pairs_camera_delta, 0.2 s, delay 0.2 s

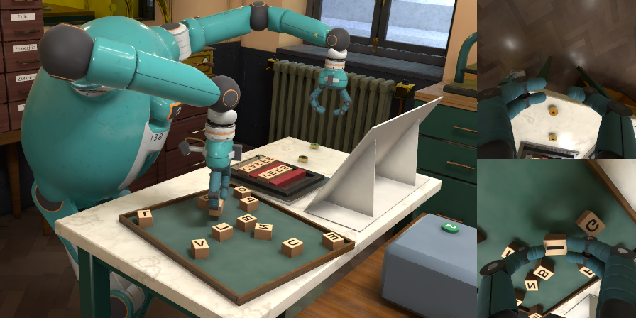R -46 93 1137, -6 94 35, 9 -34 94, 28, tips 0 -24 130, 12 21 131, -12 21 131. L 286 -142 1724, -6 94 35, 92 19 -35, 28, tips 0 23 130, 12 -22 131, -12 -22 131. Base. Camera 523, 6 -94 -34

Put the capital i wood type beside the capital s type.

R: position x=+24 y=-36 z=+24 rotation rx=+0.0 ry=-6.5 rz=-2.3 grip=-15 thumb thumb_x=+0 thumb_y=+8 thumb_z=-3 index index_x=+0 index_y=-6 index_z=-2 middle middle_x=+0 middle_y=-6 middle_z=-2 | L: position x=+0 y=+0 z=+0 grip=-1 thumb thumb_x=+0 thumb_y=+1 thumb_z=+0 index index_x=+0 index_y=+0 index_z=+0 middle middle_x=+0 middle_y=+0 middle_z=+0 | base forward=+0 left=+0 turn_left=+0.0
